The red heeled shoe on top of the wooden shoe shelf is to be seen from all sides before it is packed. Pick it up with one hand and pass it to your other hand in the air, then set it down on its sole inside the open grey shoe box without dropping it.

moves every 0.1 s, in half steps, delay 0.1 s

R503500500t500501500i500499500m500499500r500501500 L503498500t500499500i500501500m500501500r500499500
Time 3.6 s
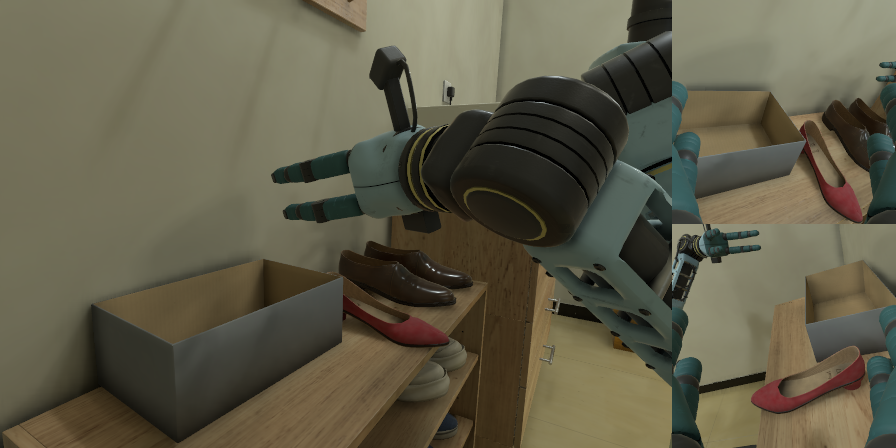C510 R537512468450507414418530549112t519434631i519566631m481566631r481434631e628542489 L502505354458507590586472542112t519566631i519434631m481434631r481566631e586544321

R501500496503496500500t500505500i500495500m500495500r500505500 L499500504500498500500t500488500i500512500m500512500r500488500
R500502492508490497500 L492500512497496500500
R498506484514484494500t500502500i500499500m500499500r500501500 L483500520494492497500t500489500i500511500m500511500r500489500
R497510477521476492500t500509502i500486503m500486503r500514503 L477500527493488496500t500490500i500511500m500511500r500489500
R497512472527470492500t500501500i500498500m500498500r500502500 L467502535490486496500t500496501i500506501m500506501r500494501
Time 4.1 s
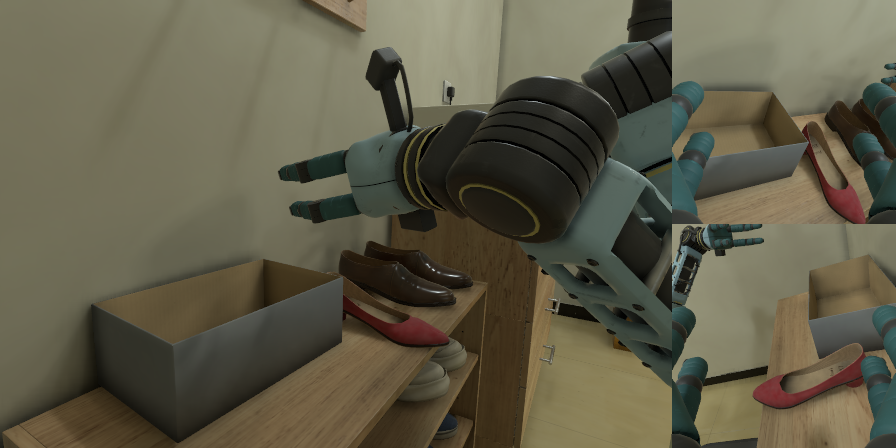C510 R537513467454511412417529547106t519439631i519561631m481561631r481439631e626541490 L501505356457508590585472544093t519554631i519445631m481445631r481555631e585544321

R496514466531466494500t500509502i500486503m500486503r500514503 L460502539490484496500t500484500i500524500m500524500r500476500
R494516463534464494500t500498499i500503499m500503499r500497499 L452504545489482495500t500497499i500503499m500503499r500497499
R495516462535462492500t500497499i500505498m500505498r500495498 L445504549489480495500t500490499i500515499m500515499r500485499
R495514462537462494500 L439504552487478493500t500505499i500493499m500493499r500507499
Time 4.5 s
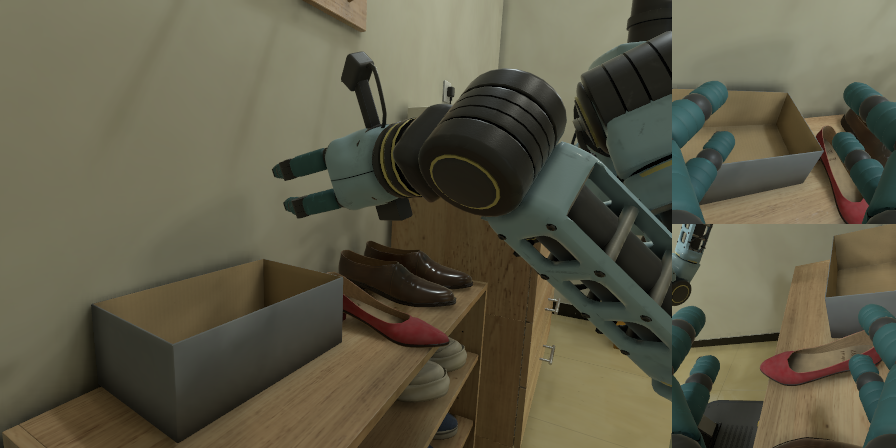C510 R536515462470526408411526536092t519445633i519553634m481553634r481447634e618536494 L494506362450514585581472552066t519542632i519460632m481460632r481540632e583543319

R495516459537462496500e440448520 L436502552488476492500t500504500
R495516459535462498500e444444521 L438502554488476492500
R495516459537462499500e447438524 L438502557488476492500
R495516462537464499500e448432522 L441502559488476492500
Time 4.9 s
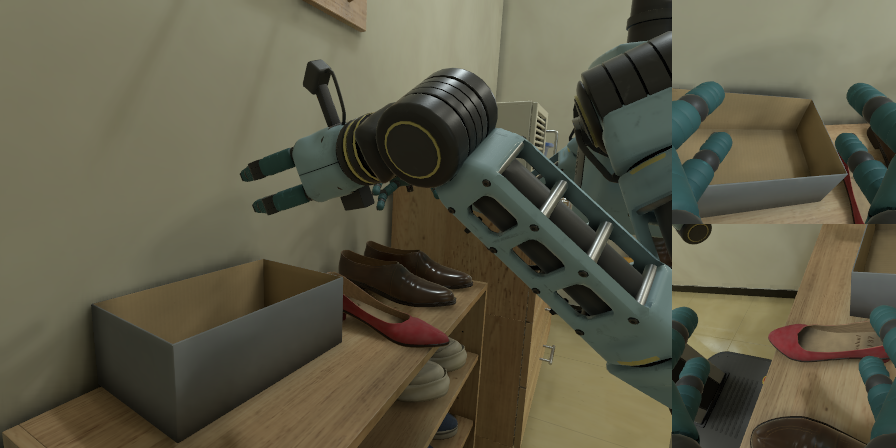C510 R536518456491544411405523521104t519440631i519560631m481560631r481440631e609529497 L484507370441523578572472563075t519546631i519455631m481455631r481545631e575541314

R495516462537464502500e448432517 L443502559487476490500
R496516460538464503500e449432510 L452502562488474489500
R496518460537464505500e449430504 L459500563488474489500
R496516460537464508500e450430500 L472498564488474489500
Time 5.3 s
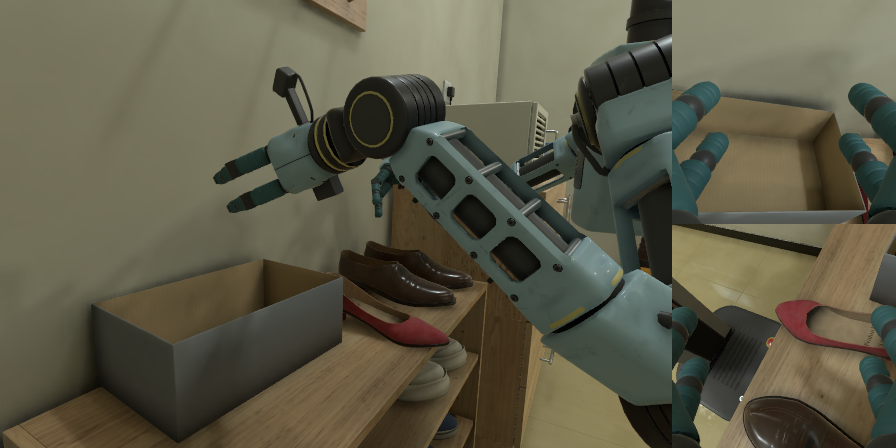C510 R535522449508561421402520506104t519440631i519560631m481560631r481440631e600518500 L474508379433531568562473573077t519547631i519454631m481454631r481546631e563538311

R496518460537464508500e449436490 L485494565490474487500
R496518458537464510500e450440483 L496492560490476485500
R496518458537464510500e451440478 L503490549488478483500
R498516456536464512500e454446473 L506490537488482480500
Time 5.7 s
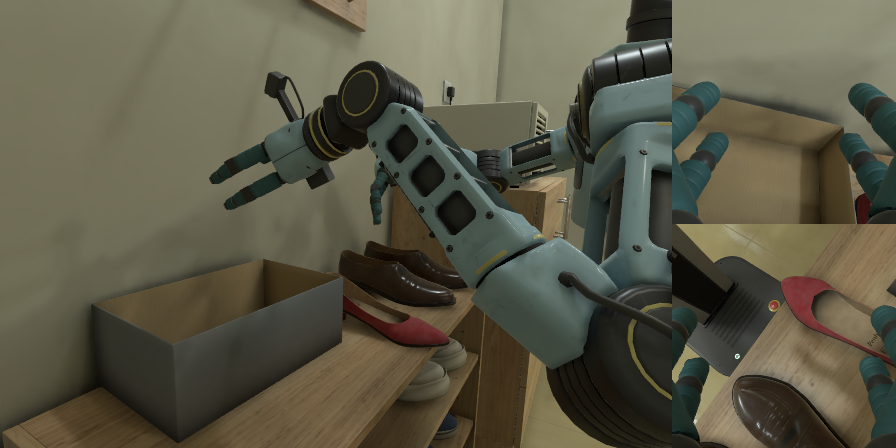C510 R534525443520576438402517490104t519440631i519560631m481560631r481440631e592508499 L470508389427540556550473583077t519547631i519454631m481454631r481546631e549534313

R498516456536464515500e456444471 L509490528488484478500
R499518458534466516500e460448470 L510490521490488476500
R499518458534466519500 L510490518489488473500
R499520458534466519500 L510490515489490473500
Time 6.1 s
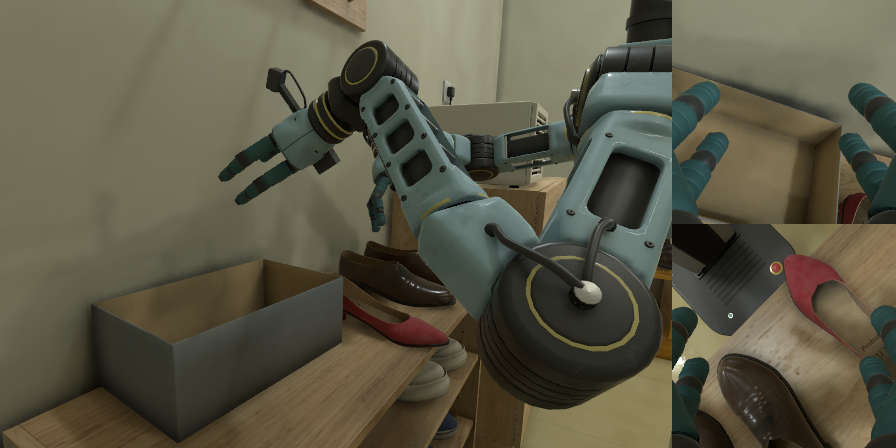C510 R533528437524588459405514474104t519440631i519560631m481560631r481440631e585499495 L471507394428551546538474589077t519547631i519454631m481454631r481546631e536527316

R499520458533464520500 L510490515491490475500
R499522458532466522500 L510490515491490475500
R499522458530466523500 L512490517491490475500
R499524460532466525500 L512490517492490473500e453460535
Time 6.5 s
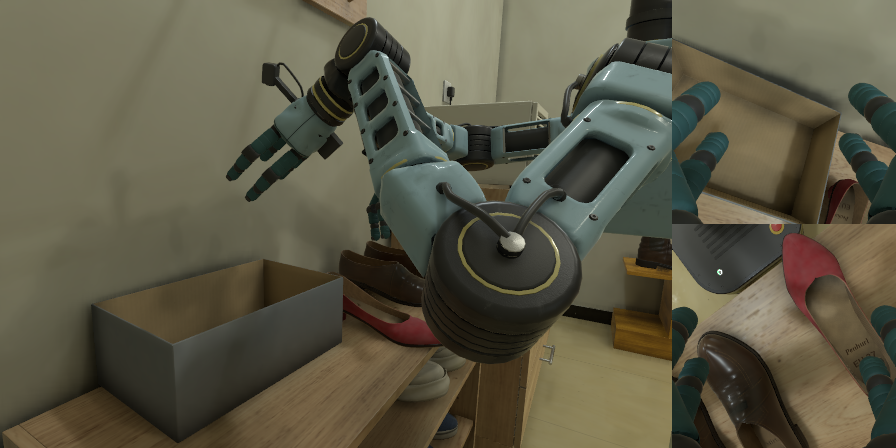C510 R533532431521596481410511458104t519440631i519560631m481560631r481440631e580494489 L472506397434564539529474592077t519547631i519454631m481454631r481546631e527521320

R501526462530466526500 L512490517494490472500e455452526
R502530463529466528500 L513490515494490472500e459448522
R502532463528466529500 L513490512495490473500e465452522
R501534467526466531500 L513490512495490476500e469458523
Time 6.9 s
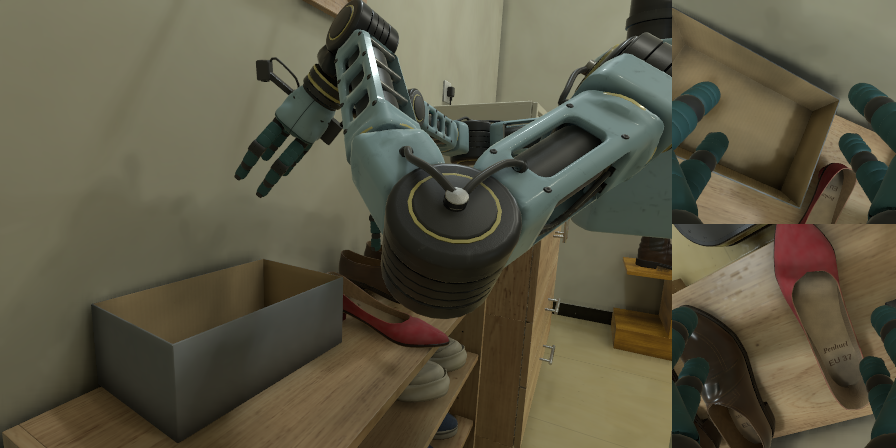C510 R532536425509600500418508444104t519440631i519560631m481560631r481440631e576492483 L474505399442574533520474594077t519547631i519454631m481454631r481546631e519515326

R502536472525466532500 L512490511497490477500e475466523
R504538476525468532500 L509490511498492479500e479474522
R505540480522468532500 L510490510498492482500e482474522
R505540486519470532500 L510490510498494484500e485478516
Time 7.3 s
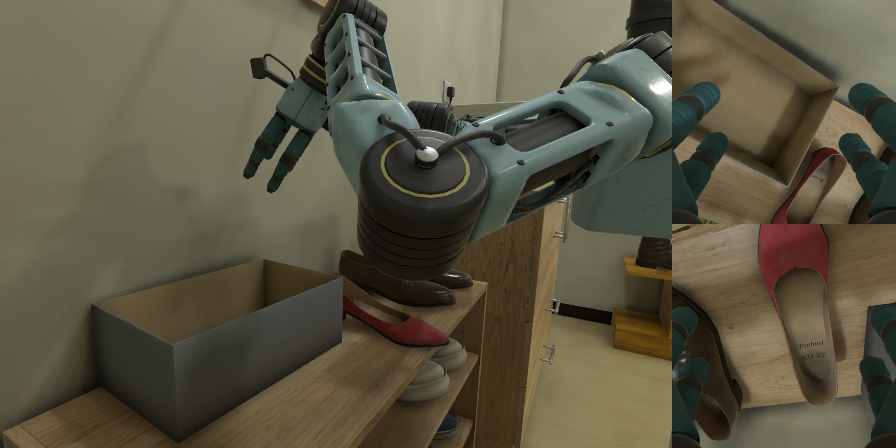C510 R531542420491599515429504430104t519440631i519560631m481560631r481440631e574490479 L475504401450582528511474596077t519547631i519454631m481454631r481546631e515509329

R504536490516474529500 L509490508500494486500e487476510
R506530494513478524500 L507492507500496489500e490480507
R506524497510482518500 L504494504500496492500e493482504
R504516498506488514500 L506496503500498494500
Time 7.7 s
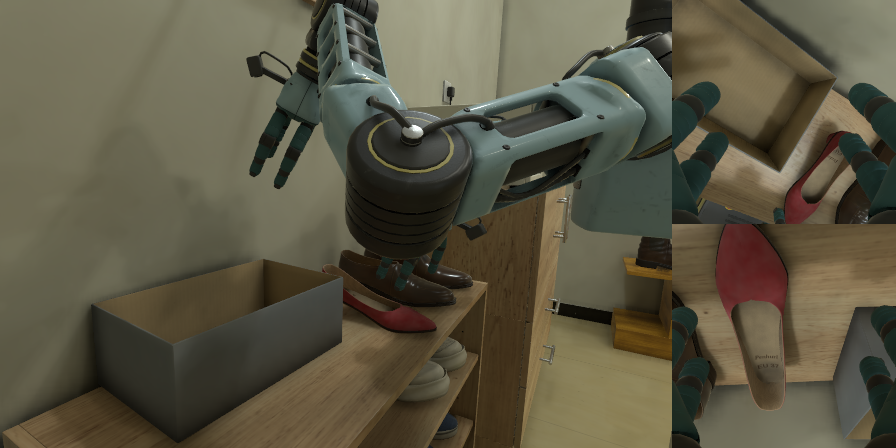C510 R531548419473594522439501420104t519440631i519560631m481560631r481440631e574490477 L477503402457586526506474596077t519547631i519454631m481454631r481546631e513505331

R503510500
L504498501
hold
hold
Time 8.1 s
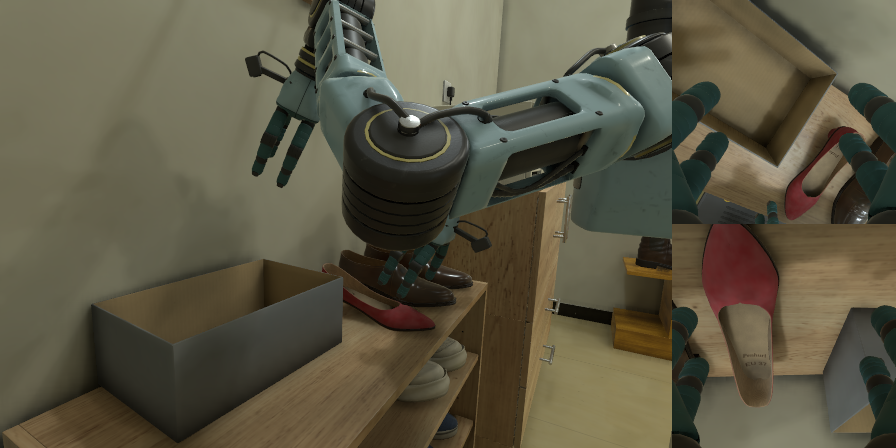C510 R531551418466591523444500417104t519440631i519560631m481560631r481440631e574490478 L477503402459587525504474597077t519547631i519454631m481454631r481546631e512504331

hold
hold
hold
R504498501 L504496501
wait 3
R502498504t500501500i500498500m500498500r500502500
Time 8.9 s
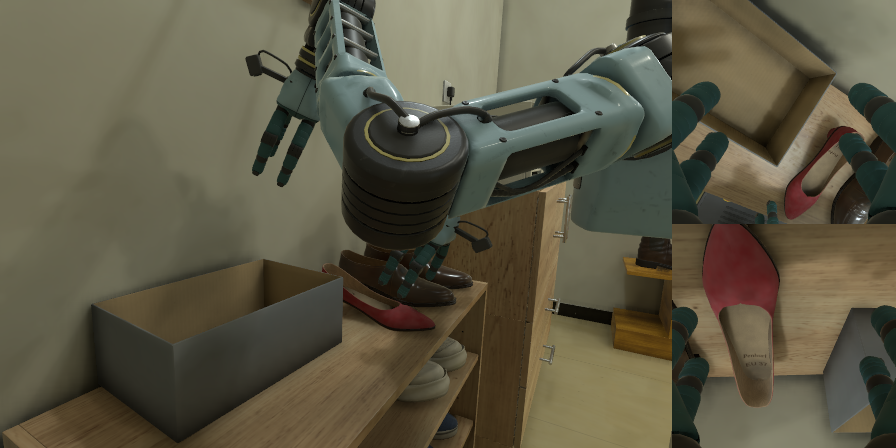C510 R532551418466591523444500417104t519440631i519560631m481560631r481440631e574491478 L477503402459587525504474596077t519547631i519454631m481454631r481546631e512504332

R498500520t500504500i500495500m500495500r500505500
R492504543i500495500m500495500r500505500
R485516571t500504500i500495500m500495500r500505500
R478528590501502499500t500504500i500495500m500495500r500505500
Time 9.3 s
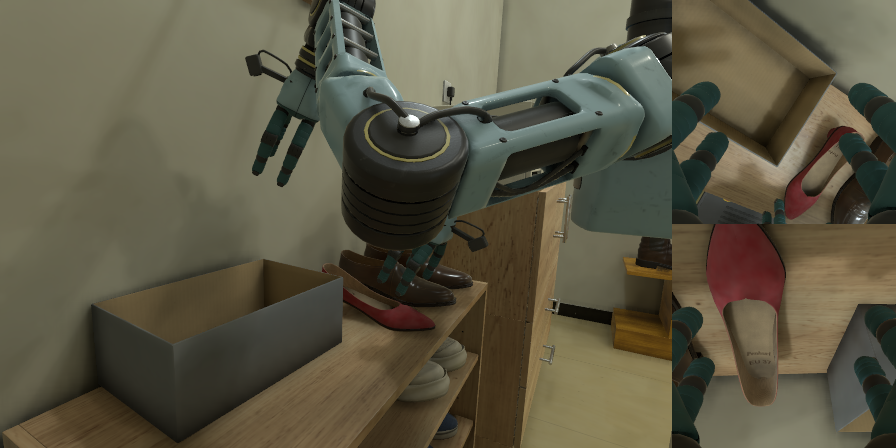C510 R531551422466591523444500417096t519444631i519556631m481556631r481444631e575490480 L477503402459587525504474596077t519547631i519454631m481454631r481546631e512504332

R472554587t500504500i500496500m500496500r500504500
R468574574t500501500i500498500m500498500r500502500
R467584552500500500500t500507501i500488501m500488501r500512501
R471580536t500500499i500499500m500499500r500501500e507528504
